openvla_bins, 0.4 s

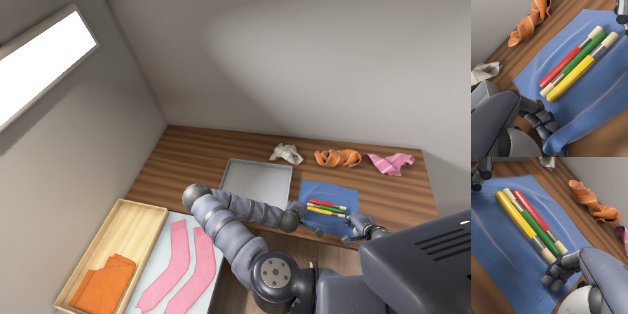R 461 292 918, 13 61 78, -2 -79 61, 38, tips 15 20 124, 24 73 126, 6 73 125, -10 40 66, -21 39 60. L 265 262 975, 14 61 78, -48 73 -48, 24, tips 16 -28 124, 24 -68 125, 6 -67 124, -10 -40 61, -21 -40 54. Base. Camera 972, -14 -61 -78

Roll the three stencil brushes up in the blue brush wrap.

127 123 120 128 128 128 102 128 129 128 127 128 128 128 128 128 128 128 128 128 128 128 127 123 120 128 128 128 88 128 132 128 128 123 128 128 123 128 128 128 133 128 129 131 128 128 128
